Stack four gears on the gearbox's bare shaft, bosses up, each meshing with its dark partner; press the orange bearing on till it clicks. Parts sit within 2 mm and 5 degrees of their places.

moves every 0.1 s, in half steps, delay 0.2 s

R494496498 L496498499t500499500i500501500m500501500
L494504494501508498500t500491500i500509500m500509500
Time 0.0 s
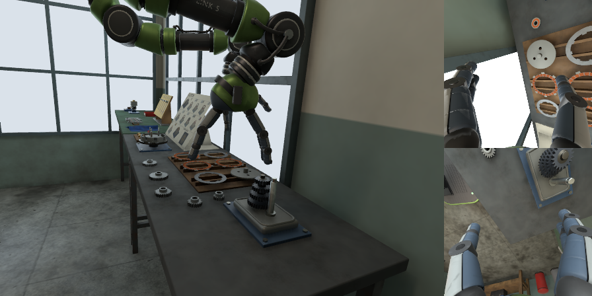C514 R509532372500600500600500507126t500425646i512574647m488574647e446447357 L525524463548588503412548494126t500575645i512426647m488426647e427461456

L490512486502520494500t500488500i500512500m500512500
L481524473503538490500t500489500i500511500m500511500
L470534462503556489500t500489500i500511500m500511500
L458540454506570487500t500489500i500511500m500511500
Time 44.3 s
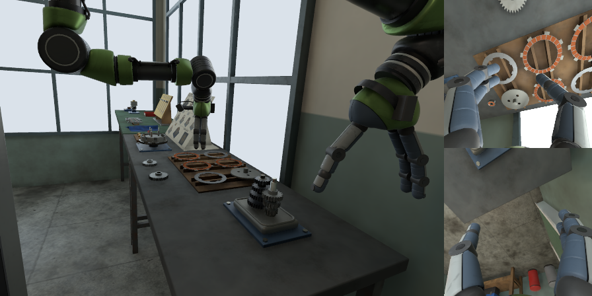C514 R559532339500600500600500506126t500425646i512574647m488574647e497446324 L483548465500600500492500600061t500540645i512462646m488461647e404485415

L373520574502446501500
L373520568502448501500
L373522562502446501500
L372526555502448501500
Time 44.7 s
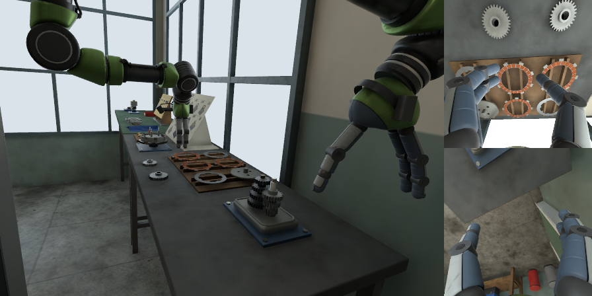C514 R559532339500600500600500506126t500425646i512574647m488574647e497446324 L466551476500600500468501595061t500540645i512462646m488461647e401484410

L381536547502450501500
L394546541501454502500
L413552530501464502500
L437548523501474502500
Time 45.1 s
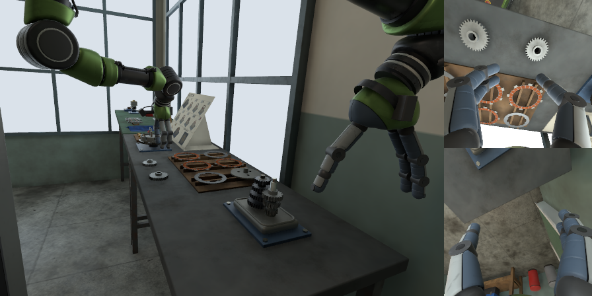C514 R559532339500600500600500506126t500425646i512574647m488574647e497446324 L445556485501600500441501581061t500540645i512462646m488461647e403484404

L461534511
L479520506502492501500
L491508502
hold
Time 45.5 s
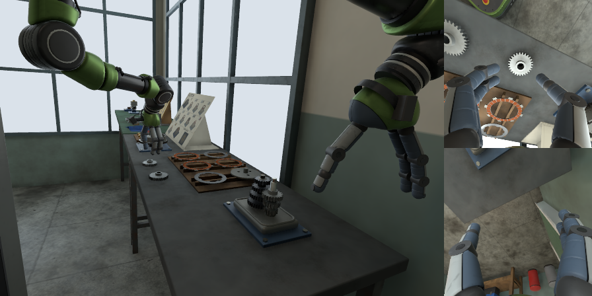C514 R559532339500600500600500506126t500425646i512574647m488574647e497446324 L437563488500600500432500574061t500540645i512462646m488461647e405484404

hold
hold
L498516501
L497532503498502499500
L497544503
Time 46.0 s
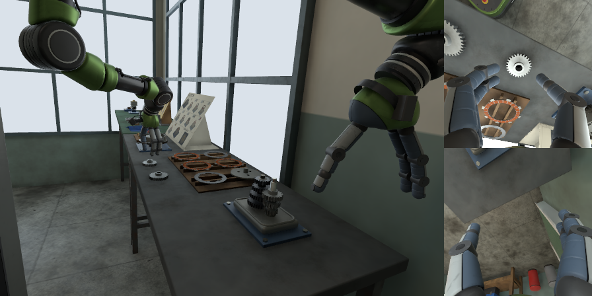C514 R559532339500600500600500506126t500425646i512574647m488574647e497446324 L437563488500600501432499573061t500540645i512462646m488461647e405484404

L497546503
L498542501
L498534499
L498522499
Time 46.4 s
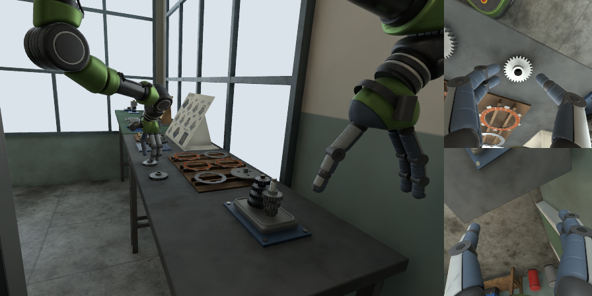C514 R559532339500600500600500506126t500425646i512574647m488574647e497446324 L437570489500600500432500574061t500540645i512462646m488461647e407485406

hold
hold
hold
hold
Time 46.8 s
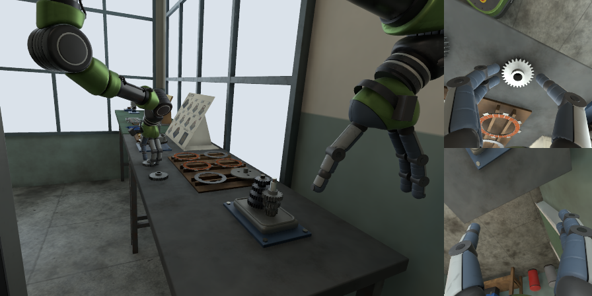C514 R559532339500600500600500506126t500425646i512574647m488574647e497446324 L437573489500600500432500574061t500540645i512462646m488461647e407485407

Lt500495500i500505500m500505500
hold
Lt500495500i500505500m500505500
Lt500495500i500505500m500505500
Lt500495500i500505500m500505500
Lt500495500i500505500m500505500
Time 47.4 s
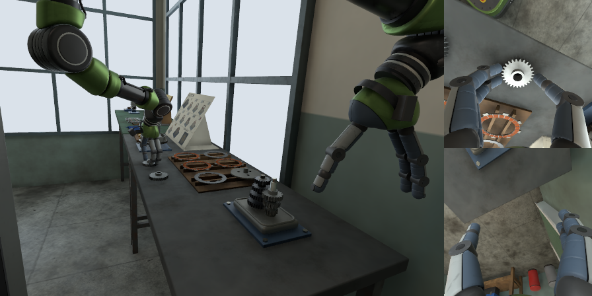C514 R559532339500600500600500506126t500425646i512574647m488574647e497446324 L437573489500600500432500574050t500534645i512467647m488467647e407485407

Lt500495500i500505500m500505500
Lt500495500i500505500m500505500
Lt500495500i500501500m500501500
Lt500495500
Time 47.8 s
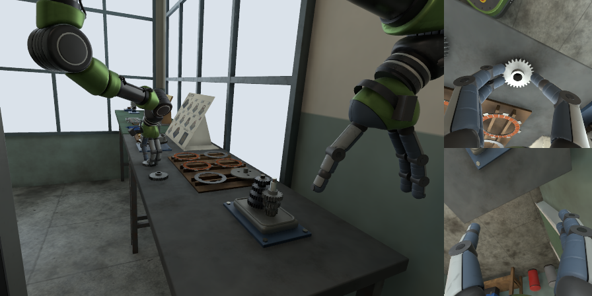C514 R559532339500600500600500506126t500425646i512574647m488574647e497446324 L437573489500600500432500574041t500529645i512471647m488471647e407485407

Lt500495500i500499500
Lt500495500
Lt500494498i500505499m500506499
Lt500493498i500507499
Lm500508498
Lt500492497i500508498m500508498
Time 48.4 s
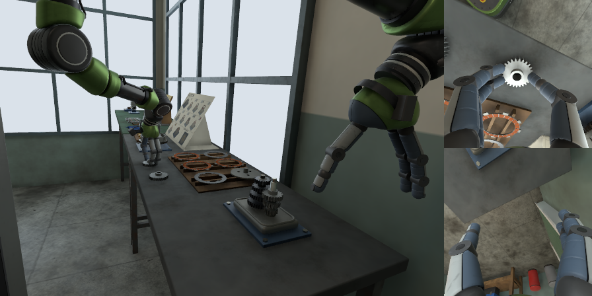C514 R559532339500600500600500506126t500425646i512574647m488574647e497446324 L437573489500600500433500574038t500525645i512471647m488471647e407485407

Lt500491497i500509498m500509498
Lt500490497m500510498
hold
Lt500488496i500510497m500511497
hold
L498492499t500486496i500512497m500512497
L498480499
L500454500t500484495i500513497m500513497
L501426498500502500500
L519408487500510500500t500482494i500514496m500515496
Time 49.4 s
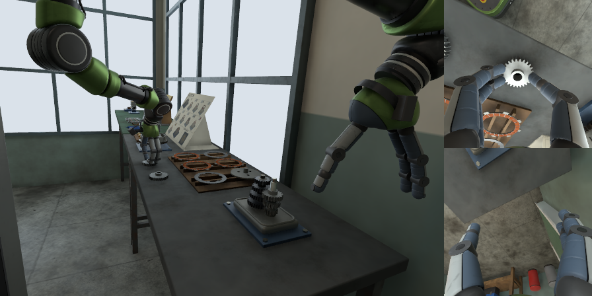C514 R559532339500600500600500506126t500425646i512574647m488574647e497446324 L436571489500600500432500574038t500526645i512471647m488471647e407485406

L545406468500522500500
L573420447500536500500t500481494i500516496m500516496
L593440434500546500500t500480493
L602458426500552500500t500479492i500517495m500517495
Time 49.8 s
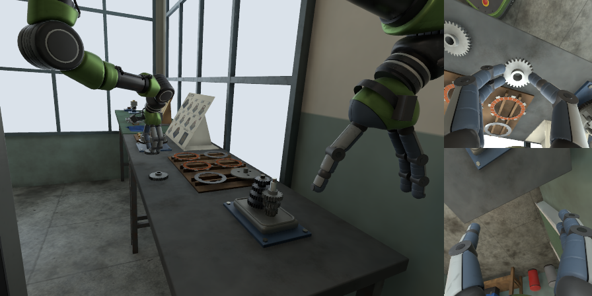C514 R559532339500600500600500506126t500425646i512574647m488574647e497446324 L442558485500600500439500580038t500526645i512471647m488471647e403484403

L607470424501554498500
L607474422499554498500t500477492i500519495m500519495
L606476419499554498500
L605478415498554499500t500476491i500520494m500520494
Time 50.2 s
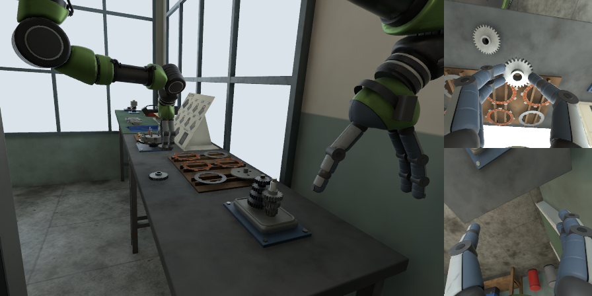C514 R559532339500600500600500506126t500425646i512574647m488574647e497446324 L458552474499600501464499593038t500526645i512471647m488471647e397483406

L604478412498554499500
L603478408498556499500t500475489i500522493m500522493
L604476404498556499500
L604476398498556499500t500473489i500523493m500523493
